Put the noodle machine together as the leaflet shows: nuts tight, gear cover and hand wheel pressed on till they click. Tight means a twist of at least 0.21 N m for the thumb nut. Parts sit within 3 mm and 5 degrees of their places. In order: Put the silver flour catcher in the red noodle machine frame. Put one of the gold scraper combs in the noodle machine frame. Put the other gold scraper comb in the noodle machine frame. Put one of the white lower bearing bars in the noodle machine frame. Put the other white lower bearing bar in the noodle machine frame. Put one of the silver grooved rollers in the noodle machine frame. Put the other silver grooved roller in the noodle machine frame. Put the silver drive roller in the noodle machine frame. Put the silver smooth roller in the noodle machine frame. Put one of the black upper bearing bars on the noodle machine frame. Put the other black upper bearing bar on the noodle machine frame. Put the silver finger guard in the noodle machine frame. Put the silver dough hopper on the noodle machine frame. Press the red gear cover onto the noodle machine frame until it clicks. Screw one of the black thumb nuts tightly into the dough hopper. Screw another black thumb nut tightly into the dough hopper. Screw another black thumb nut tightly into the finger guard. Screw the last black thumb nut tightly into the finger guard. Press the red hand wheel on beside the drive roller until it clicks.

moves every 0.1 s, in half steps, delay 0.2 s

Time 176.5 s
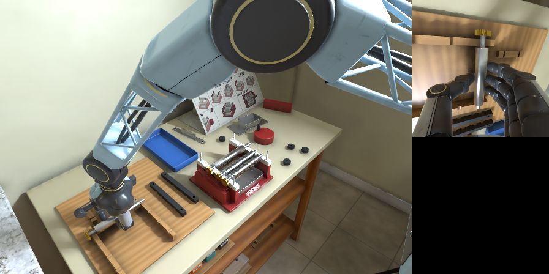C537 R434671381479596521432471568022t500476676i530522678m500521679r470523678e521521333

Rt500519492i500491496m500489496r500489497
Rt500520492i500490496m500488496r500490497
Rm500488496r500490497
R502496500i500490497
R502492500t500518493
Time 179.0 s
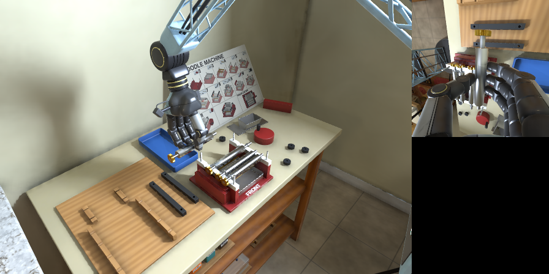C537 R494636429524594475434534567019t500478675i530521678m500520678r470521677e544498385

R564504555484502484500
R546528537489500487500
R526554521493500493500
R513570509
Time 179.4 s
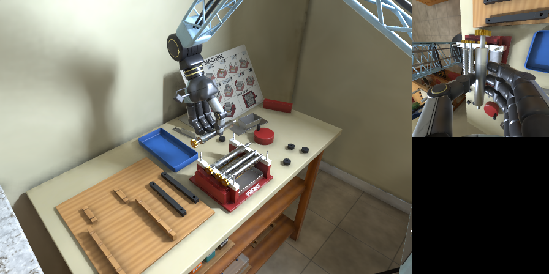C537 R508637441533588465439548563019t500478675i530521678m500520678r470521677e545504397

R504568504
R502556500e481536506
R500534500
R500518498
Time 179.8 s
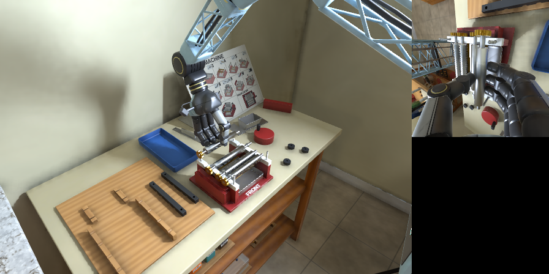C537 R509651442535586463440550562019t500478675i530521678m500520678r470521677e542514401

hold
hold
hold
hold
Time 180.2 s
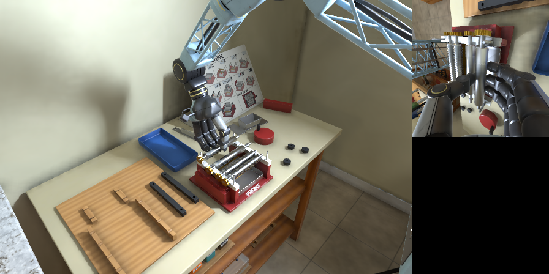C537 R509653442534587464440550563019t500478675i530521678m500520678r470521677e541515401

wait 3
R500502500
R502506500
R502514500i500489496
R500516500
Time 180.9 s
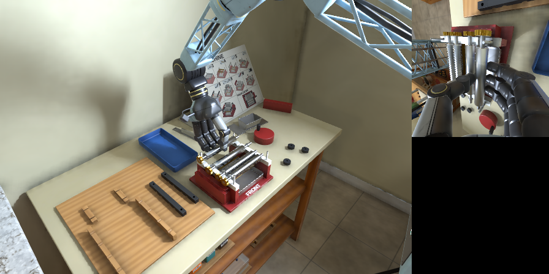C537 R509654442534587464440550563019t500478675i530521678m500520678r470521677e541515401

R500514500
R500506500
hold
hold
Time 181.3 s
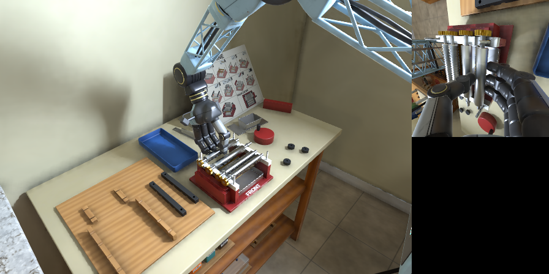C537 R509657442534587464440550563019t500478675i530520677m500520678r470521677e540517402

R500502500t500509497i500495498m500494498r500495498
R500504500t500501500i500500501m500499500r500499500
R500502500t500499500i500501500m500501500r500501500
Ri500501500
Rt500500499i500501499m500502500r500502500
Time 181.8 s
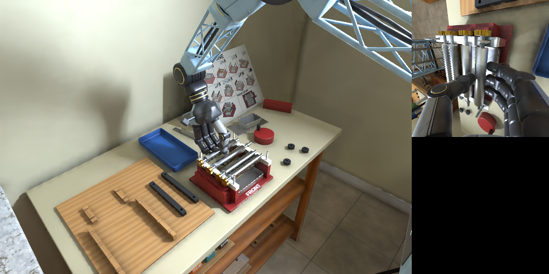C537 R509657442534587464440550563021t500476676i530521678m500521678r470521677e540517402

R502500500t500500499i500502500
R500492500t500498499i500503500m500503500r500503500
R498484502i500503500
R498476502t500498500m500502500
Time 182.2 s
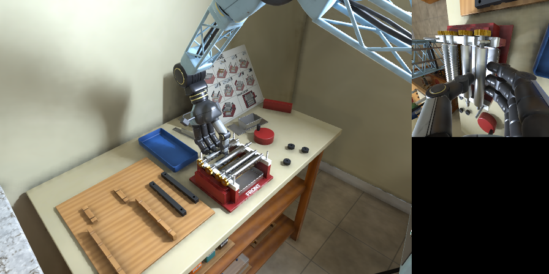C537 R510657442534587464440550563024t500475675i530523677m500523678r470523677e540517402

R500472502t500498501i500502500m500502500r500502500
R504478498t500498501m500502500
R507490491500498500500
R511498489
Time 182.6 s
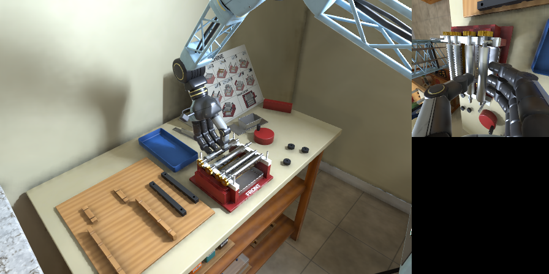C537 R509652442534587464440550563029t500473675i530525677m500525678r470525677e541514401

R511500487
R513500487
R513502487
R509500491
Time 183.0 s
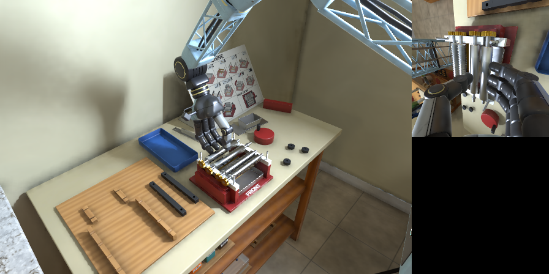C537 R512651440534587464439550562031t500472675i530526677m500526678r470526677e542511399

R504500496
R502500498t500499500
Ri500500501r500500501
hold
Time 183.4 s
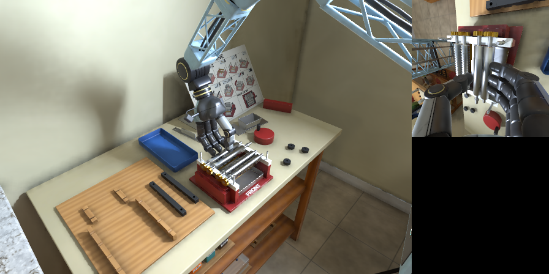C537 R513652438534587464439550562031t500472675i530527678m500527678r470527678e542510399

hold
Ri500499500
hold
Rm500498500
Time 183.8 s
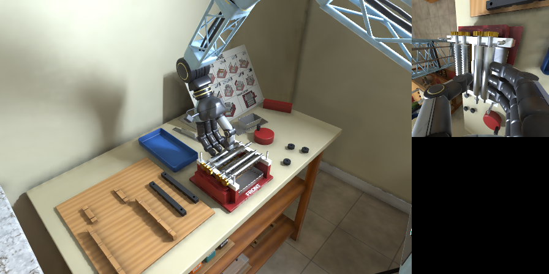C537 R513651438534587464439549562033t500471676i530528679m500527678r470528679e542510399

Ri500498499r500498499
hold
R504498498
R506496495
R509498491i500498500
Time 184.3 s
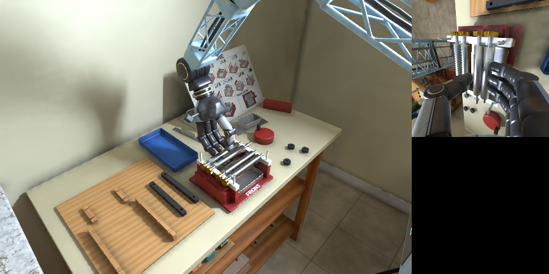C537 R513651438534587464439549562032t500471676i530527678m500527678r470527678e543510399

R515500486r500498500
R518502482m500497499
R522504478i500495499
R524506475m500492498r500493499
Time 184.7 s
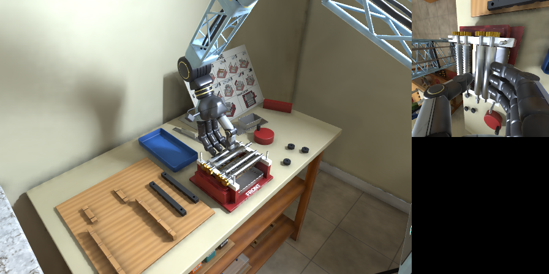C537 R514650437533588465439548563036t500471676i530531679m500531679r470531679e544507397

R527508471i500490498m500490498r500491499
R529512469i500487497m500487497r500488498
R533514466i500485497m500484497r500486498
R536516462i500482496m500482496r500483497
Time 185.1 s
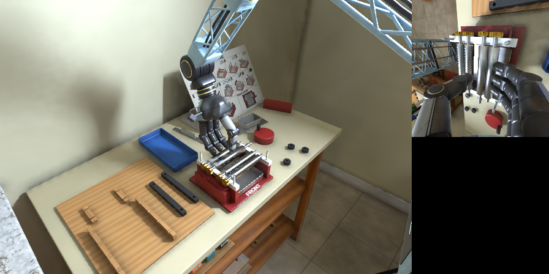C537 R515649436531589468438545564041t500471676i530536679m500536680r470536679e545504396

R540518460i500479496m500479495r500481496
R542524457i500478496m500478495r500480496
R522514478i500497500m500497500r500498500
R515504486i500507502m500507502r500506502
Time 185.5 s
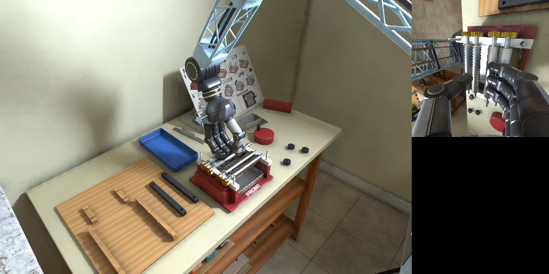C537 R520650431532589467438546564025t500471676i530520676m500520676r470520676e546502394

R515500486i500511503m500510503r500510503
R515502486i500510503m500510503r500510503
R513506487i500509502m500508502r500509502
R512506485m500507502r500508502
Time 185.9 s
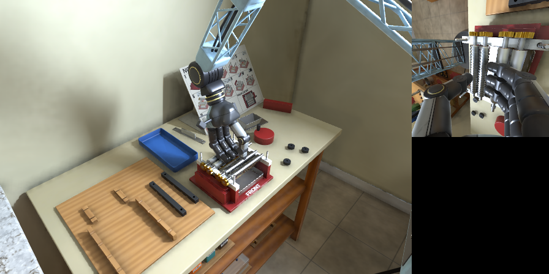C537 R524651427534587465439549563028t500471675i530523677m500523677r470523677e546501394

R514508484i500507501m500507502
R514508484
R516508484r500504501
R518510482
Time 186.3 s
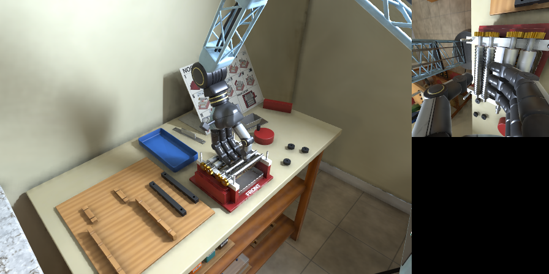C537 R526650425533588465439548563035t500471676i530529678m500529679r470529679e548498392

R520510480i500499500m500499500r500499500
R522512476i500496500m500496500r500496500
R524512475i500492499m500492499r500492499
R524514475i500489498m500489498r500489498
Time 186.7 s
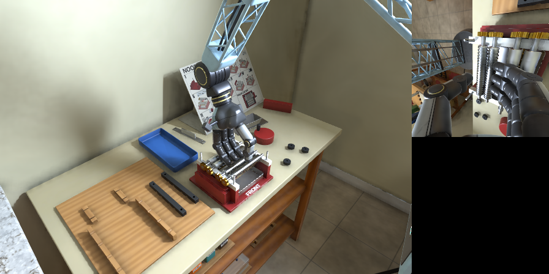C537 R527650424532589467438546564042t500471676i530537679m500537680r470537680e549496391

Ri500486498m500485497r500486498
R522514478i500483497m500483496r500483497
Ri500481497m500481496r500481497
Ri500479496m500479495r500479496
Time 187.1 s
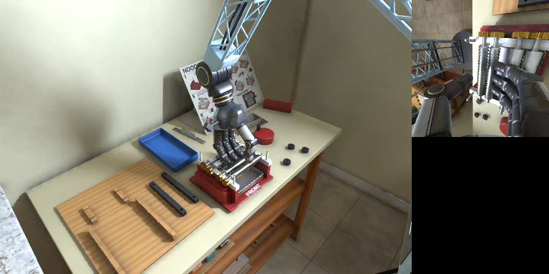C537 R527650423531589468438545564043t500471676i530538680m500538680r470538680e549495390

Ri500477496m500477495r500477496
Ri500476495m500476494r500476495
Ri500475495m500475494r500475495
Ri500475494m500476494r500476494
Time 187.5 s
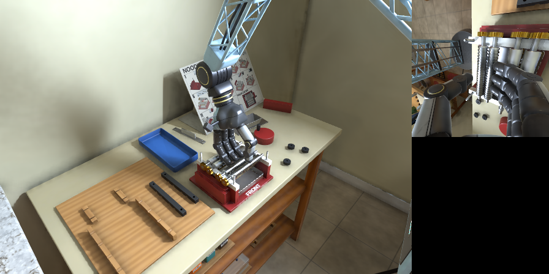C537 R527650424531590468438544564039t500471676i530534679m500534679r470534680e550495390

Rm500479494r500480494
Ri500497499m500499500r500497499
Ri500511503m500512504r500511503
R495494507500500500500i500514503m500515504r500515504
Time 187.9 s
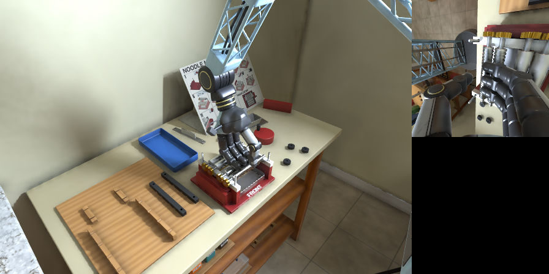C537 R530652420534587465439549563016t500471676i530511674m500511673r470511674e549497391

R486486518505500506500i500513504m500513504r500514504
R480478522507500507500i500511503m500512503r500512503e509484489
R486470516507500507500i500509502m500510502r500509502e512476483
R496462502511500513500i500503500m500502500r500502500e520456464
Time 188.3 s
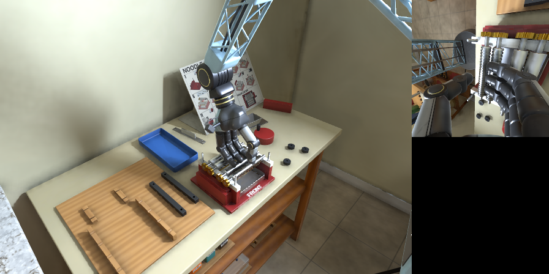C537 R528650422532589467438546564029t500472675i530524678m500524678r470524677e549496391

R504454498525500524500i500499500m500498500r500498500e535428428
R506454495536500532500e551412410
R507458491540500538500e568410420
R508470495536500532500
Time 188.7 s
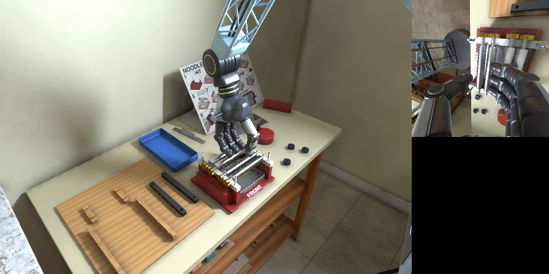C537 R527640424517597482432525569033t500471676i530528679m500528678r470527678e556482378

R506482497522500520500
R500492500511500509500
hold
R500500500
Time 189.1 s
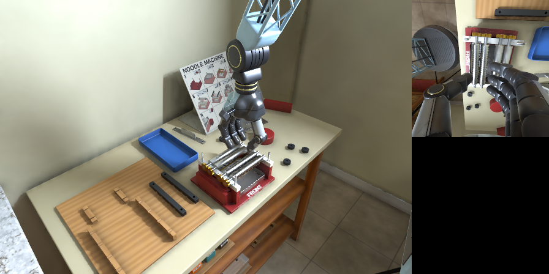C537 R528636423501600500430501572032t500471676i530527679m500527679r470527678e566471370

hold
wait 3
Rt500492503i500512503m500508502r500512503
Rt500472507i500535505m500527505r500537505
Rt500453505i500567496m500548503r500571495
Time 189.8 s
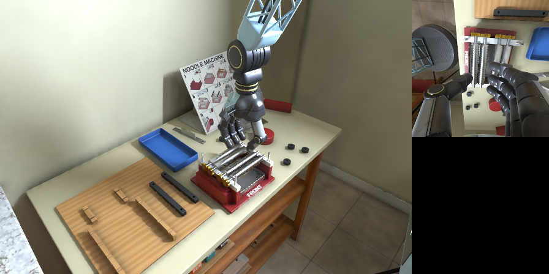C537 R528636423501600500430500572032t500471676i530527679m500527679r470527679e566471369

Rt500448499i500572485m500551498r500576482
Rt500459494i500554480m500539494r500552481
Ri500526486m500520495
Rt500488496i500516489r500515489
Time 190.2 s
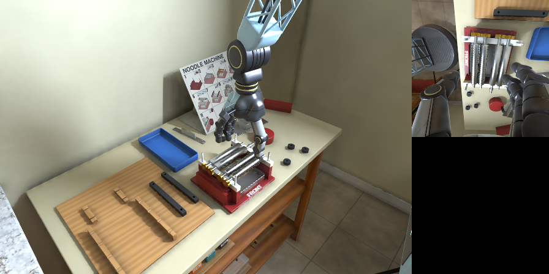C537 R528636423501600500430500572129t500425681i530599675m500577682r470602673e566471369

Ri500512491r500511491
Rt500498499i500509492m500499500
R500496500t500504500m500496500
R498492498500498500500t500508500m500492500
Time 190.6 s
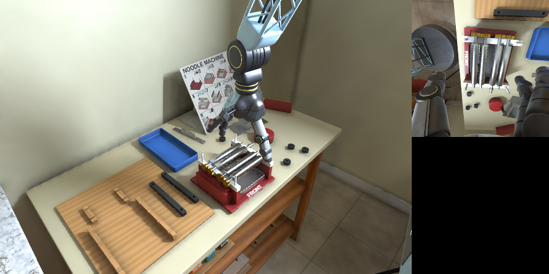C537 R528636423501600500430500572152t500408676i530621660m500590678r470622659e566471370

R487488495500490500500t500510499m500490499r500503497
R473488491500480500500t500510499i500501500m500490499
R450492485498464500500t500509499m500490499
R429500477498448502500t500507500m500490500
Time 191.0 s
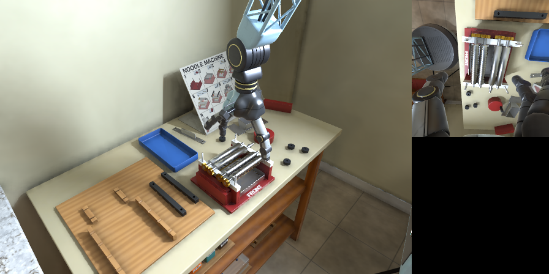C537 R527635423501600500428500570142t500416677i530624657m500581679r470621660e567471369

R411510473498434502500t500506500m500490500
R398518467500424502500t500506499m500489500
R394522465500422502500t500507499m500489500
R394524465498422504500t500508499m500489500
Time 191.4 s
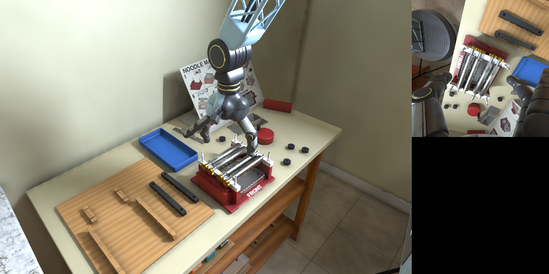C537 R510635418500600499405500533118t500426676i530625657m500567678r470621661e561475371

R394524467498422504500t500508500m500489500
R394524467498422504500t500509500m500488500
R398528467501426506500t500509500m500488500e458548519
R408534472501432506500t500509500m500488500e458550517
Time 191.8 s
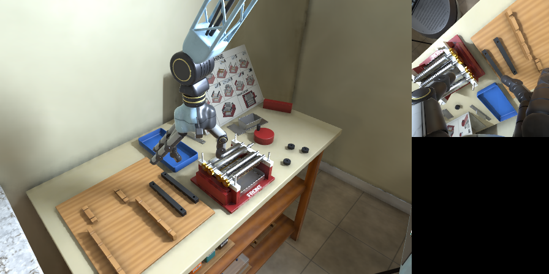C537 R487640410500600498403499474096t500434676i530625657m500554678r470621661e552484375

R429546477500448504500t500509500m500488500
R450560485500464504500t500509500m500488500
R473572491498480504500t500509500m500488500
R490576497498492502500t500510500m500488500
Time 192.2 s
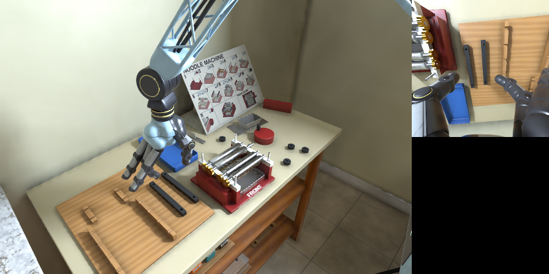C537 R469649404499600498424498435072t500444676i530625657m500539678r470621661e543496379

R498568498t500511500m500495500
R502554500t500512500m500495500
R502532500t500512500m500496500
R502516502t500512500
